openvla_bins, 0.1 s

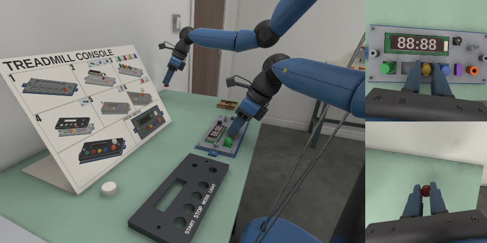R -77 -192 1007, -45 80 41, 8 -42 90, 18. L 164 26 677, -37 73 57, 52 -34 78, 24. Base. Camera 328, 2 -91 -41

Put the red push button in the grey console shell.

137 133 112 129 119 121 33 128 122 126 128 128 128 91 128 128 128
